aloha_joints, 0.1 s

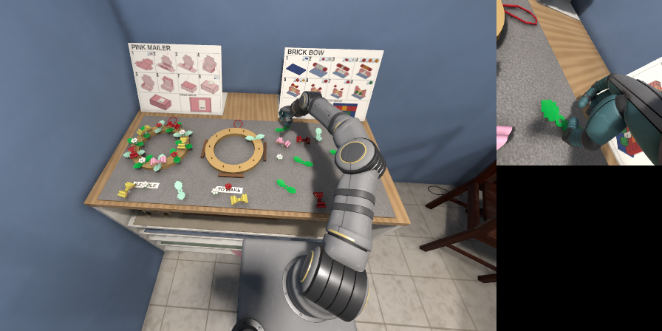R joints 25 68 51 55 -38 39 -16, 688 38 896, 0 1 -100, 90 44 0, 10, tips 14 23 91, 15 55 91, 5 36 62. Torso joints 541. Base. Camera 13 163 1503, 58 3 -81, 6 -100 0
[0.437, 1.185, 0.892, 0.954, -0.664, 0.679, -0.279, 0.12, 0.014, 0.023, 0.091, 0.015, 0.055, 0.091, 0.005, 0.036, 0.062, 0.541, 0.000, 0.000, 0.000]

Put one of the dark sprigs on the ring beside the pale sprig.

[0.432, 1.239, 0.885, 0.947, -0.690, 0.638, -0.283, 0.12, 0.015, 0.022, 0.091, 0.015, 0.055, 0.091, 0.005, 0.036, 0.062, 0.541, 0.000, 0.000, 0.000]
